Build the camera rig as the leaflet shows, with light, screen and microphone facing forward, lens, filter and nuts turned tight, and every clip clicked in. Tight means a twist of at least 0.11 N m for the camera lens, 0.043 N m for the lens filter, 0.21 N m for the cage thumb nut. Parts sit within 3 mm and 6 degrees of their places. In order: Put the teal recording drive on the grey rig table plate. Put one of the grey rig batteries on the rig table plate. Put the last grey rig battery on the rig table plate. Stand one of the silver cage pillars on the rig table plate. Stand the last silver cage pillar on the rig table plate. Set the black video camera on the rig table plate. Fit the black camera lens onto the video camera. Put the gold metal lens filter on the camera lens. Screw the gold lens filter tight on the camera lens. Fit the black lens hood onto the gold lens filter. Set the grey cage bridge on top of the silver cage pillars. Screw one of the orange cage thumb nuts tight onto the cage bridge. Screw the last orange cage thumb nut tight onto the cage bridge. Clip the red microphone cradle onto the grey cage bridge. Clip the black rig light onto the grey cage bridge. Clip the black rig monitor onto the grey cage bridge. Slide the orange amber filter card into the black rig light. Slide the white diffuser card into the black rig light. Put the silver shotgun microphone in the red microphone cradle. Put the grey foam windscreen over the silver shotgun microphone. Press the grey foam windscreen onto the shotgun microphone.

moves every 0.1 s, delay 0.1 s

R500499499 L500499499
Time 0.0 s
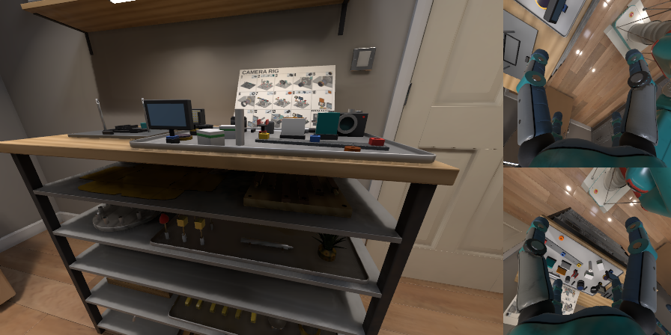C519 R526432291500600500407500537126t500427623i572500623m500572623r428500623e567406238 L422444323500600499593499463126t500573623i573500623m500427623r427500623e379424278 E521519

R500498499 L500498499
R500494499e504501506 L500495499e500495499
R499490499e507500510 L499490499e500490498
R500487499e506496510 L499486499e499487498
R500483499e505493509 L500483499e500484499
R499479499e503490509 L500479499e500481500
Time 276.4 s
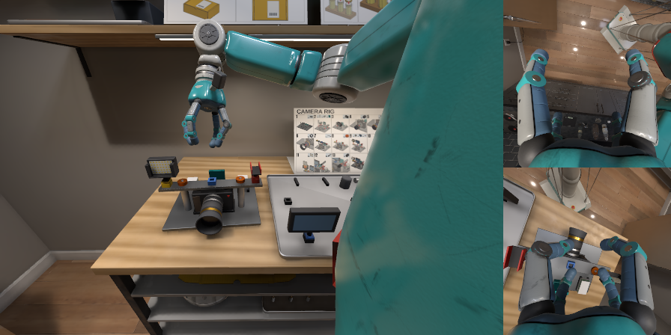C528 R479533341489588454403501525054t500466623i534500623m500534623r466500623e555500353 L387441176501600500558499581126t500573623i573500623m500427623r427500623e421422123 E445528

R563507482499479511500e565496489
R562510483503479510500e562489486
R559512484507478509500e559483483
R556515485510477508500
R553517486513477506500
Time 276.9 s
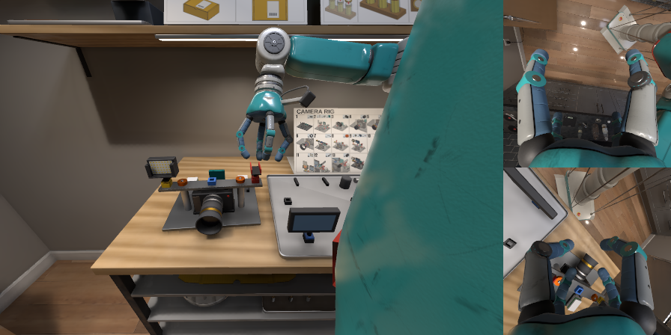C528 R511539332491591459403483484054t500466623i534500623m500534623r466500623e588493344 L387441176501600500558499581126t500573623i573500623m500427623r427500623e421422123 E445528

R550519488516476505500
R547521489518475503500
R541522490519476501500
R532521492519478500500
R518513495513486500500
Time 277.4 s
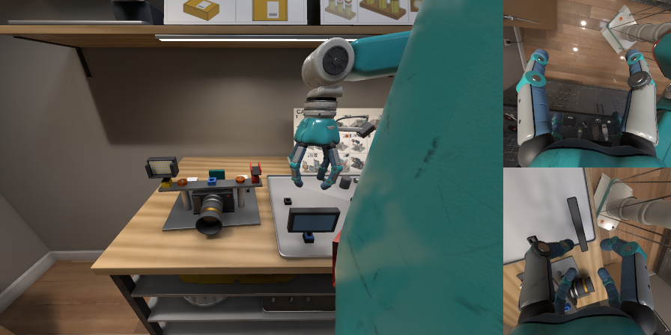C528 R534551327498599489421492439054t500466623i534500623m500534623r466500623e606484333 L387441176501600500558499581126t500573623i573500623m500427623r427500623e421422124 E445528

R507506498506493500500
R502504500503497499500
R503503502504499499500e496490504
R504501507506500499500e485452515
R503501506506499500500e466423523
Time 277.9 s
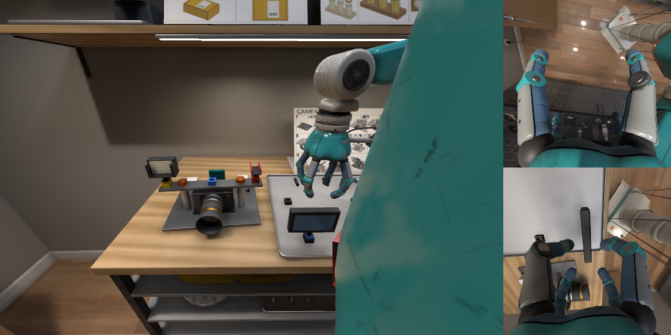C528 R537554328500600500425500434054t500466623i534500623m500534623r466500623e604475335 L387441176501600500558499581126t500573623i573500623m500427623r427500623e421422123 E445528

R501503499502497500500e444417524
R500504492498496500500e443438517
R500502493e467470508
Re491494502
hold
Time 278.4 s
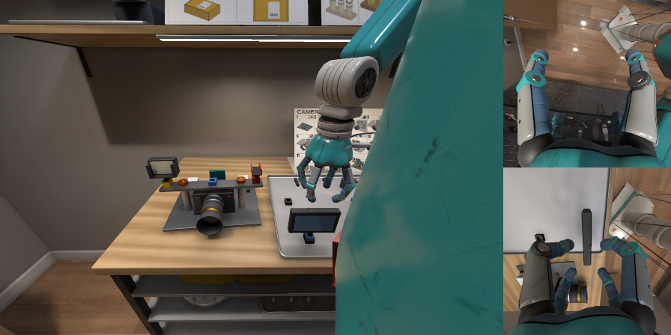C528 R537556326500600500428500430054t500466623i534500623m500534623r466500623e585449342 L387441176501600500558499581126t500573623i573500623m500427623r427500623e421422123 E445528

hold
hold
hold
R500499502
hold
